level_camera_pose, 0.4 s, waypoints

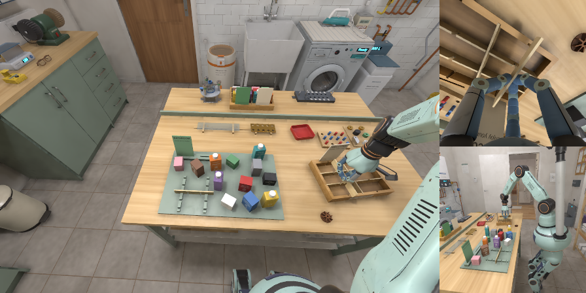R 491 606 333, 0 100 0, -99 0 -13, 0, tips 0 -10 146, 6 4 145, -5 4 146. Base. Camera 683, 0 78 62, 100 0 0
R623652333500600500401500487000t500500500i500500500m500500500 B500500500

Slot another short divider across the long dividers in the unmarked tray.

R623653335503600500401503486004t500515492i483489488m516489488
